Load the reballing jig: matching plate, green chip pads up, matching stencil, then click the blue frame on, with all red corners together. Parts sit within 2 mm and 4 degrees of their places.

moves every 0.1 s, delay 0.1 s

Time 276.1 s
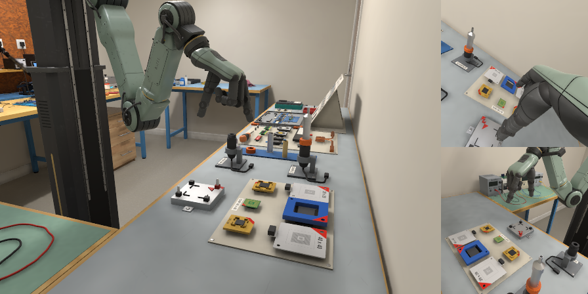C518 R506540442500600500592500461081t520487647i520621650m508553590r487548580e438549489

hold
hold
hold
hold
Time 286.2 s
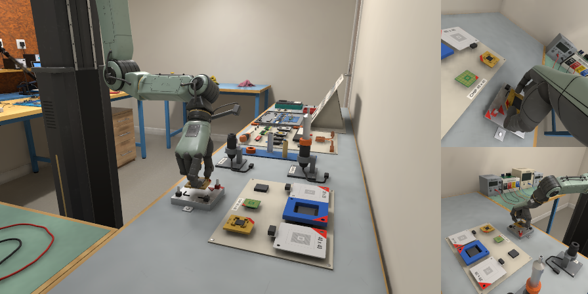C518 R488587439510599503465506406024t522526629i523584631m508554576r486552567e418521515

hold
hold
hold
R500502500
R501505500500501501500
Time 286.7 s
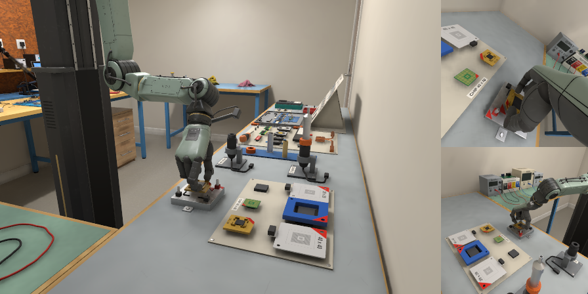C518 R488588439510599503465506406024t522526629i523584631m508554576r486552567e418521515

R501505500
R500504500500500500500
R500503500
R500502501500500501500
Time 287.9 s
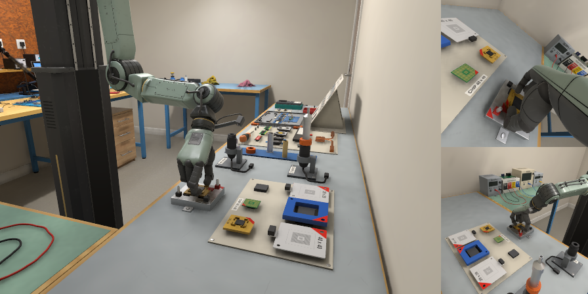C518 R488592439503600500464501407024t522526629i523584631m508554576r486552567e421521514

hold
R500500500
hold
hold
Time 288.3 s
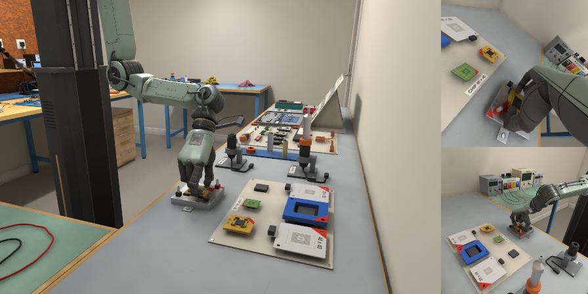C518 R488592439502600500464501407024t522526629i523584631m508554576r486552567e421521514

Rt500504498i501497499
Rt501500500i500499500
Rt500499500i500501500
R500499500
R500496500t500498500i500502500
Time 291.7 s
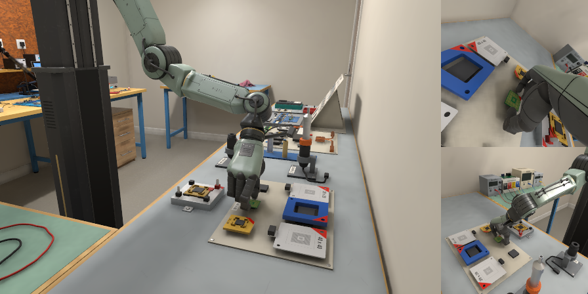C518 R519596426500600500463500407027t522524629i522588631m508552590r487548580e455510495

Rt500504500i500495500
Rt500503500i501495500
Ri501495500
Rt500499499i500499499r500500499
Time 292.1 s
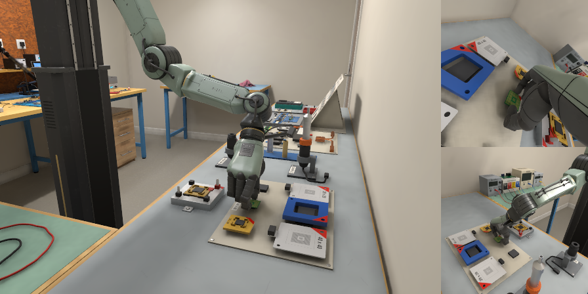C518 R519596426500600500463500407020t522528629i523582631m508552590r487548580e455510495

Rt500502498i500497498m500500497r500500497
Rt500504498i500496498m500500496r500500496
hold
Rt500505499i501494498m500500496r500500496
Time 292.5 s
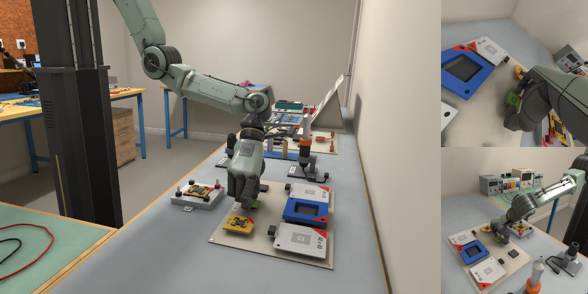C518 R519596426500600500463500407020t522528628i523582630m508552587r487548577e455510495

Rm500500496
Rm500500496r500500497
Rm500500496r500501497
R500496500500499500500
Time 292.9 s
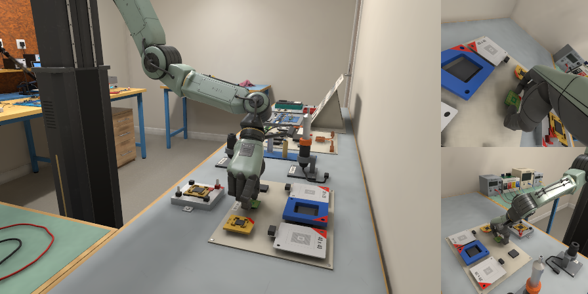C518 R519596426500600500463500407019t523529629i523582631m508552582r487548573e455510495

R499491501500496500500m500500496r500501497
R496484502500490500500
R493479503499483500500m500501497r500501497
R491478503499476500500
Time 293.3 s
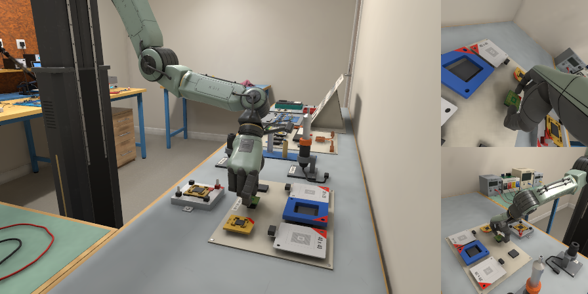C518 R519592427500600500470500405019t523529629i523582631m508552578r487550570e451512498

R490480504499471501500
R489485505499470501500m500501499r499501499
R489491504499470500500
R490496504499471500500
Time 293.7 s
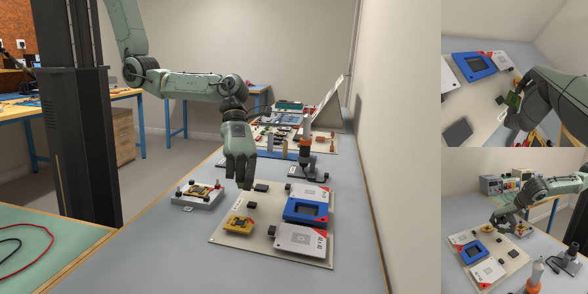C518 R514583429499600499510499401020t523529629i523582631m508554576r487551568e435518505

R490498504499473500500
R491500503499475499500
R491501503500476499500
R491500503500477500500
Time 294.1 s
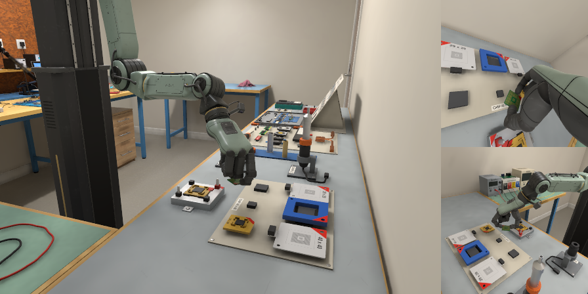C518 R510582430500600497550497413020t523529629i523582631m508554576r486551567e424520510

R492500503499478500500
R491501503499478500500
R491500503500477500500
R492499503500477499500
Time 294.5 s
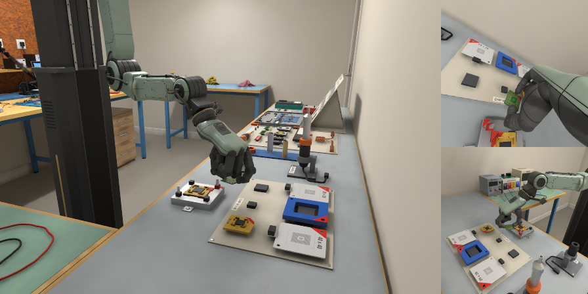C518 R506582432501600496576497435020t523529629i523582631m508554576r486551567e420521512

R492500503499476499500
R491501503499476500500
R490500503500474500500
R489500504500471500500
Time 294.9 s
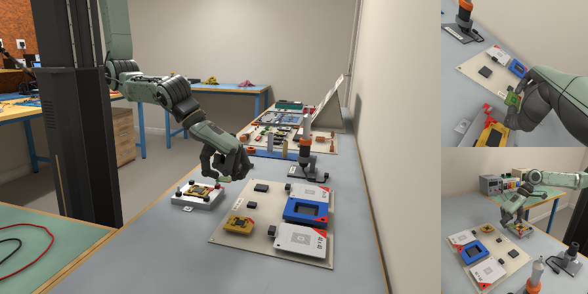C518 R503582433503600495594495467020t523529629i523582631m508554576r486551567e420520510

R489501504500470500500
R489500504500468500500
R488500504500467500500
R488501504501467500500
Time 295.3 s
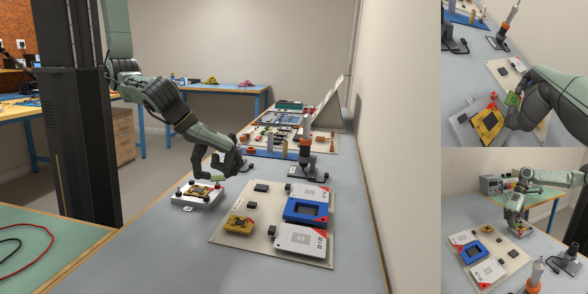C518 R498582435506600497599494512020t523529629i523582631m508554576r486551567e423519503

R488501504501467500500
R488500504501467500500
R487500504501467500500
R487500504501467500500
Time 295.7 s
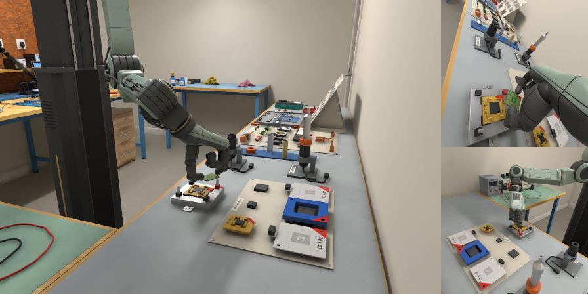C518 R493582437509600500581493558020t523529629i523582631m508554576r486551567e428517491

R488501504501469501500
R490503504501472501500
R493507504501478501500
R496512502500487501500
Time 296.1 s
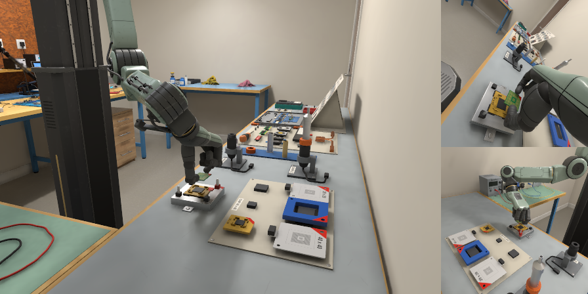C518 R488583439509599505546491588020t523529629i523582631m508554576r486551567e434512482

R498514501500494501500
R498512501
R499508500
hold
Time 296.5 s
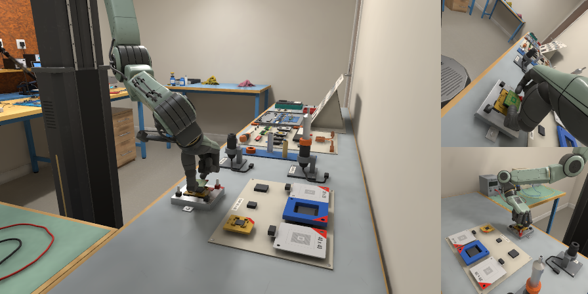C518 R487588440508599507535491593020t523529629i523582631m508554576r486551567e436510478

hold
hold
hold
R500501500500499500500
R500503500501499500500
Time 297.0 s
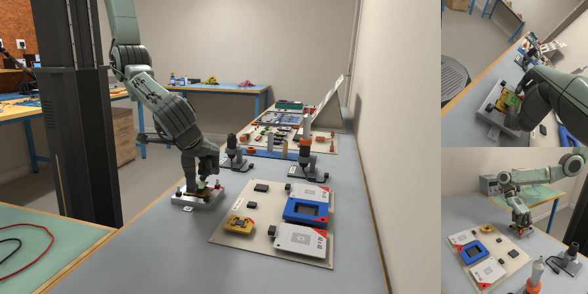C518 R487589440508599506535491593020t523529629i523582631m508554576r486551567e437510478

R500504500
R500504500
R500503500
hold
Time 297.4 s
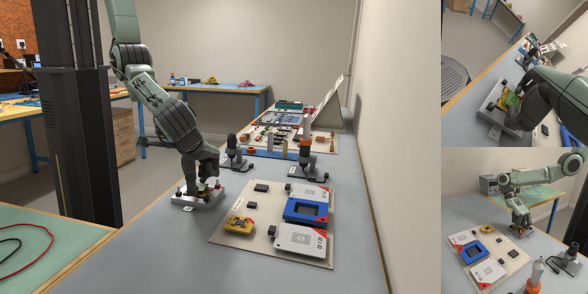C518 R487591440508599507534490594020t523529629i523582631m508554576r486551567e437509477

R499500500499500501500
R499501499499500502500
R499501499499500504500
R499501500498500504500
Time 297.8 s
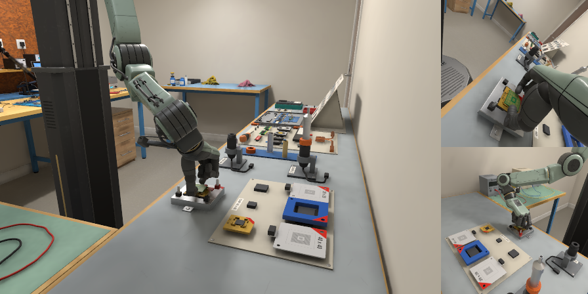C518 R486591440505600506534492594020t523529629i523582631m508554576r486551567e438509477

R500501500497500504500
R500501500498500505500
R500501500499500504500
R500501500499500502500
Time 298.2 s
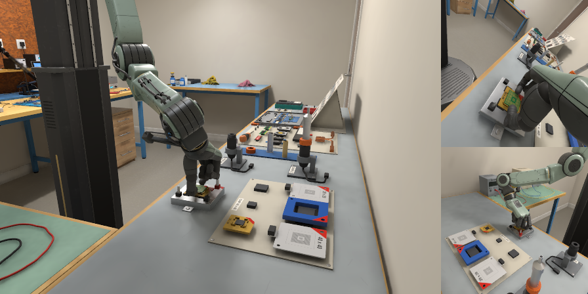C518 R486592440498600503535497594020t523529629i523582631m508554576r486551567e439509477

hold
hold
R500500500
hold
hold
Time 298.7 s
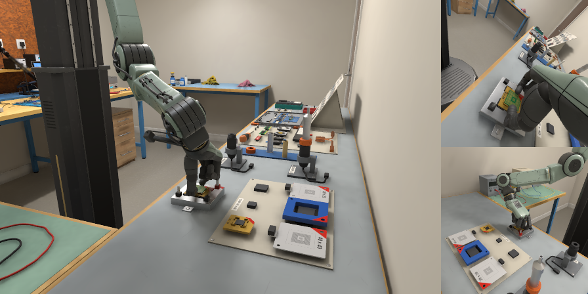C518 R486592440497600503535498594020t523529629i523582631m508554576r486551567e439509477

Rt500502499i501497499
Rt499500500i500499500
R500499500t500499500i500501500
hold
R500497500t500498500i499502500
R500493500t500497500i499504500m500499504r500499503
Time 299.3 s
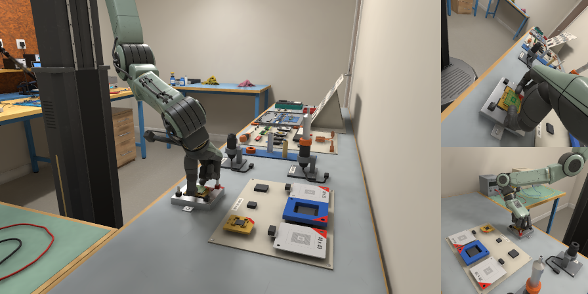C518 R486592440498600503535498594021t523528629i523583631m508554576r486551567e439509477

R500487500m500498508r501497507
R500481501m500498509r501498509
R500479501m500499508r500498508
R500480500m500500506r500500505
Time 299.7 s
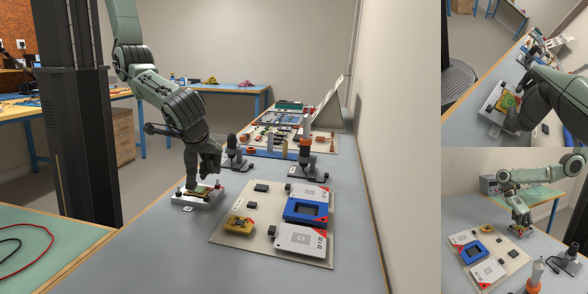C518 R486587440498600503535498594025t522526629i522586631m508552581r486549572e438510479

R500485499r500500503
R500491500m500501502
R500496500r500500501
Rm500500501
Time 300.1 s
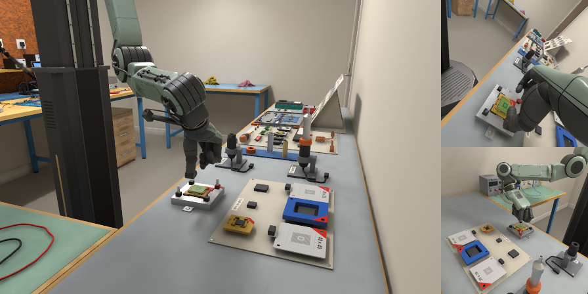C518 R486579440498600503535498594025t522525629i522587631m508552589r487548579e437511480

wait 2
Rt500500501i500502502m500500501
Rt500494509i500509511m499501513
Rt501481518i502524518m498514538
Rt501468517i506532515m499549555
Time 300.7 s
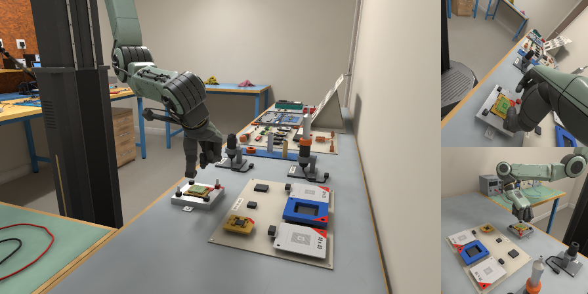C518 R486579440498600503535498594028t522524632i522590635m508552593r487548579e438511480

Rt500470509i508526506m501564544
Rt497482502i507512501m502557521
Rt496492499i504504499m502532503
Rt497497499m501513500
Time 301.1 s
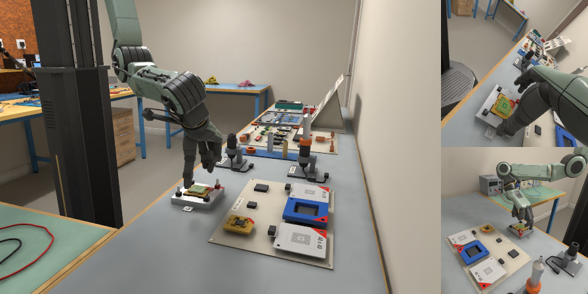C518 R486579440498600503535498594109t522490648i529624649m507613650r487548579e438511480

Ri500501500
R501500500t500504501i500495501m500494500
R501500499500501500500t500508501i500490501m500490500
R504500496500504500500t500511501i500488501m500488500
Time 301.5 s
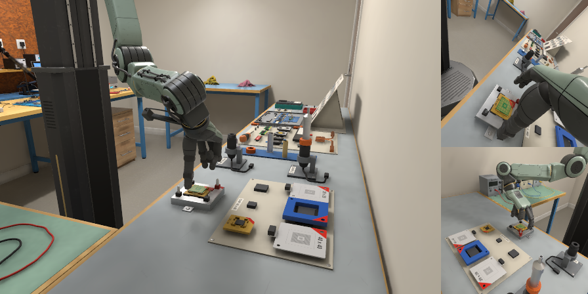C518 R486579440498600503535498594115t520488648i531624649m508624650r487548579e438511480

R508500491501509500500t500511500i500489500m500490500
R512500486501513499500t500511500i500490500m500490500
R514500483501516498500t500511500i500490500m500489500
R515500482502518498500t500511500i500490500m500489500
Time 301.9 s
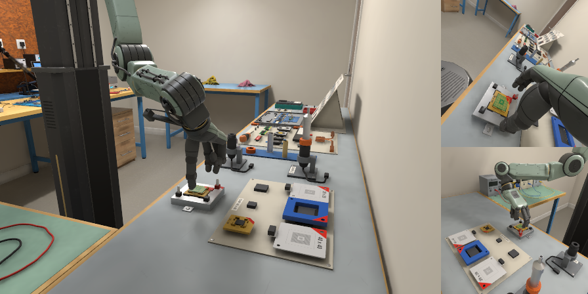C518 R490579436498600504546497589088t520502649i531608650m508610650r487548579e438509477

R517499481502518498500t500511500i500489500m500489500
R517499481501518498500t500510500i500489500m500489500
R517500481500519498500t500510500i500489500m500489500
R517500482500519498500t500509500i500490500m500489500
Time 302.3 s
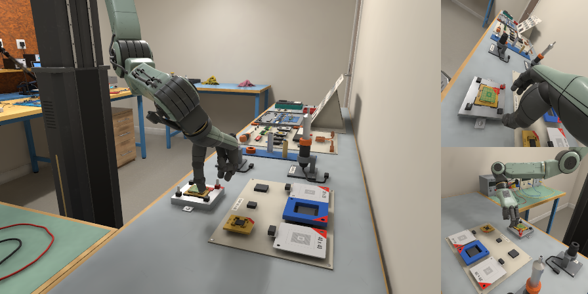C518 R497579428502600507568494573061t520515649i531595650m508596650r487548579e439507472

R516500482501519498500t500509500i500489500m500489500
R516500481501519497500t500509500i500494500m500489500
R517500481500519497500t500510500i500494500m500495500
R517500481499518497500t500499500m500499500
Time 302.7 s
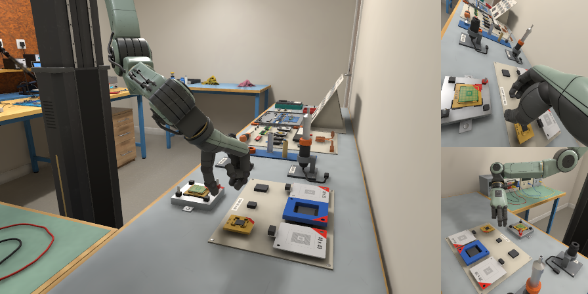C518 R504579419507599507586490550037t520526649i531583650m508582650r487548579e439506470

R517500482499518497500t500503499i500494499m500497499r500500499
R516500482500519498500t500501500i500497500m500498500r500500501
R516500482500519498500t500505500i500499500
R517499482499519497500t500504500r500500501
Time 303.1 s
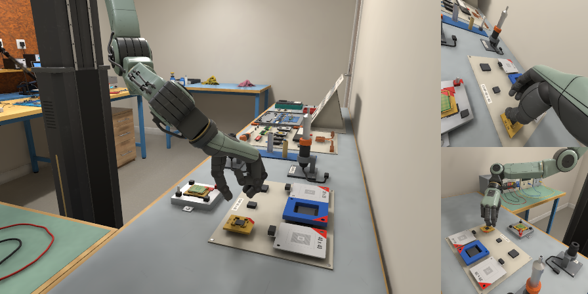C518 R512579411512599505596487524028t520531648i531577650m508578650r487548579e439506470

R518500482498519497500i500498499m500498499r500500499
R518500482498519497500i500500499m500499500r500500499
R517500483499519497500
R516501483499518498500i500501500m500501500
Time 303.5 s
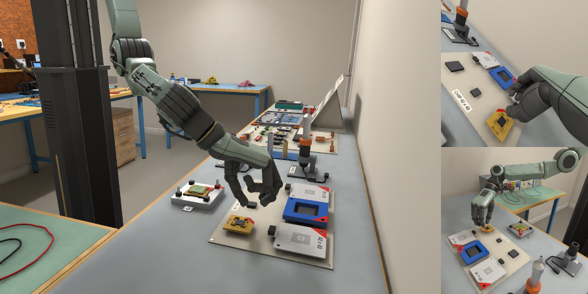C518 R519579402516599501599484495023t520534649i531576649m508577649r487548579e440506471

R516502484498517498500r500500501
R514506487498514498500i500500501
R510512491498511499500
R506512494498507500500
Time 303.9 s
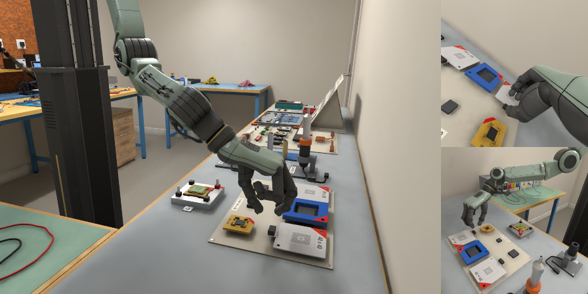C518 R526580395518598496594481471024t520534648i531578650m508578649r487548580e443505471

R502511498
R500507500
R500503501
hold
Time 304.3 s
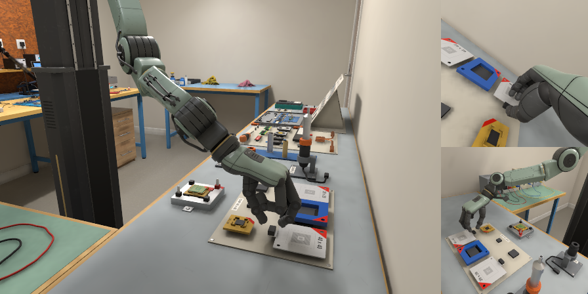C518 R527585393518598493592481465024t520534648i531577650m508578649r487548580e444504471

hold
R500502500
R500505500
R500507500
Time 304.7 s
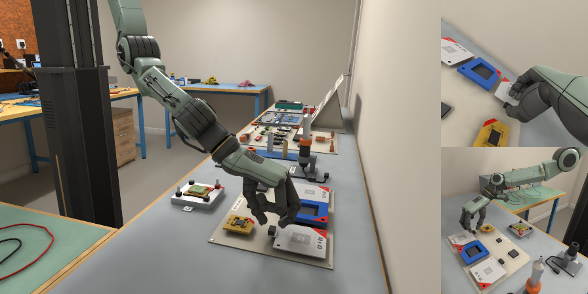C518 R527586393518598493592481466024t520534648i531577650m508578649r487548580e445504470

R500508500
R500508500
R500507500
R500505500
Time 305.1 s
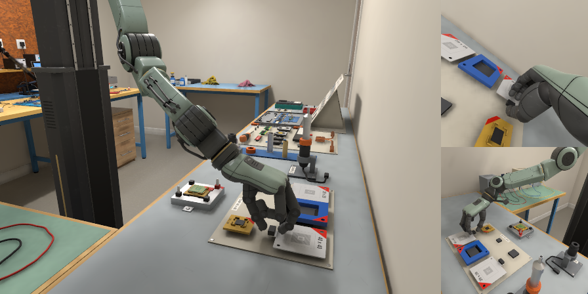C518 R527589393518598493592481466024t520534648i531577650m508578649r487548580e446503469

R500504500
R500502500500500499500
hold
hold
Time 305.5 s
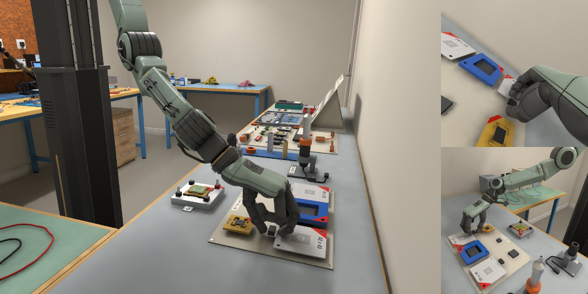C518 R528591393519598493592480465024t520534648i531577650m508578649r487548580e446502468

Rt500501500i500497499m500499500
Rt500504500i500494499m500496500
Ri500495500
Rt499504500i500496500m500496500
Rt499504500i500496500m500496500
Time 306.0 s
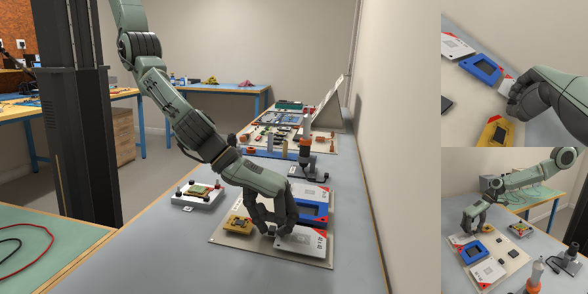C518 R528591393519598493592480466017t520537648i531573650m508575650r487548580e446502468

Ri500495500m500496500
Rt500499500i500501500m500496500
Ri500501500m500495500
Rt501505499i499498499m500499499r500500499
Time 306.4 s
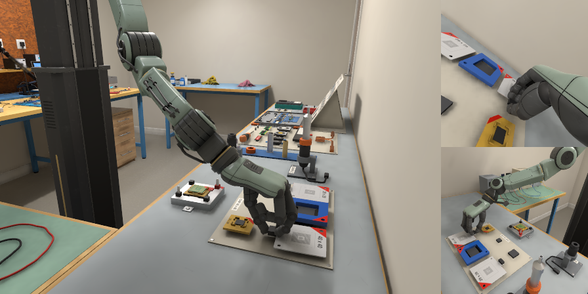C518 R528591393519598493592480465012t519539649i531570650m508571650r487548580e446502468

Rt501512497i499494498m500498498r500500497
Rt501518495i499491498m500496497r500500496
Rt501516495m499494497
Rr500500496
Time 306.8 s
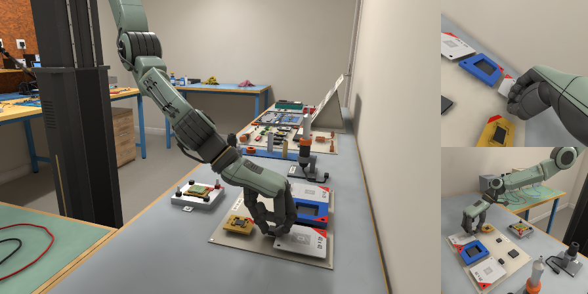C518 R527591393519598493592480466010t519541648i531569650m508570649r487548577e446502468

hold
Rr500500497
Rt502514496i498492497r500501497
hold
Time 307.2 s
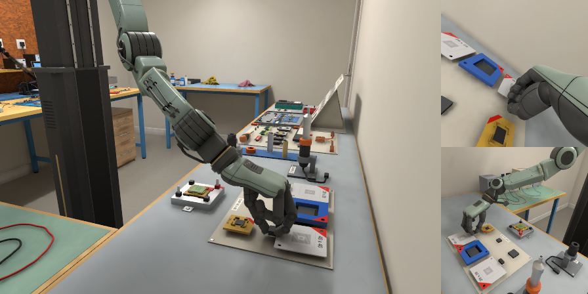C518 R528591393519598493592480466009t519541648i531569650m508570649r487549573e446502468

R500499500r500501497
R500496500
R499491500r500501497
R498485502
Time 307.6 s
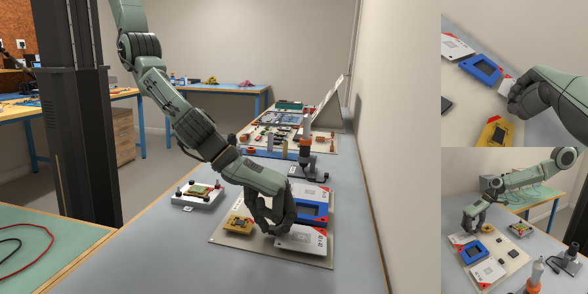C518 R527590393519598493592480466009t519541648i531569650m507570649r487550570e446502468

R495481505
R489481511m500494498r500501499
R482483516500501500500
R477485521
